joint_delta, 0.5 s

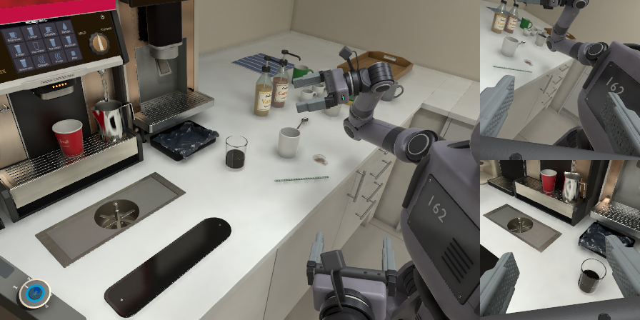R joints 28 68 30 141 -118 100 25, 375 -407 1246, 92 -17 -34, -9 -97 24, 94. L joints 58 33 -32 95 -41 81 -37, 390 82 1199, -40 -91 -7, -89 37 26, 94. Torso joints 389. Camera 641 455 1629, -11 -81 -57, -99 9 7

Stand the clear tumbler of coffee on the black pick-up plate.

R354386447451263450539500 L500500500499500500500500
